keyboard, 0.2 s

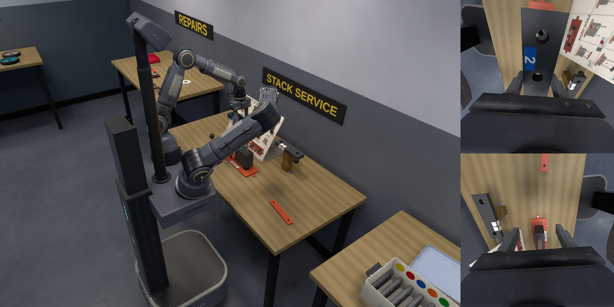R 175 851 1365, -1 100 -1, -84 -1 -55, 76. L 62 870 1538, 9 98 -15, 83 1 55, 54. Base. Camera 1897, 0 58 81, 100 0 0

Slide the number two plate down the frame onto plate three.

L> f16 x9
